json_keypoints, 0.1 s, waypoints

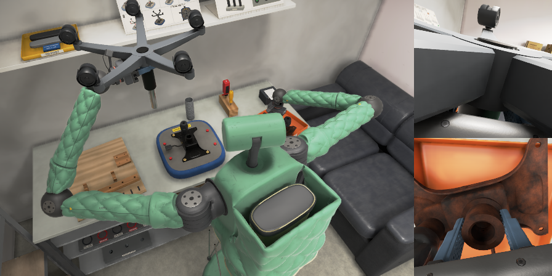R 550 -626 901, 1 1 -100, 94 35 1, 50. L 534 146 1635, -4 -100 6, -100 4 0, 49. Base. Camera -406 457 2251, 58 -34 -74, -53 -85 -3
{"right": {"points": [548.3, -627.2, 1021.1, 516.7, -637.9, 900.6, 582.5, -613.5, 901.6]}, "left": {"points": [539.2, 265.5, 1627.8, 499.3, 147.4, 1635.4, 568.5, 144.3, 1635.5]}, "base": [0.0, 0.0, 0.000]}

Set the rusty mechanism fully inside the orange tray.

{"right": {"points": [571.4, -641.0, 1006.8, 541.1, -645.3, 886.9, 600.6, -636.2, 886.7]}, "left": {"points": [537.9, 265.7, 1631.4, 503.3, 147.3, 1640.0, 562.8, 144.8, 1639.9]}, "base": [-0.1, 0.0, 0.001]}
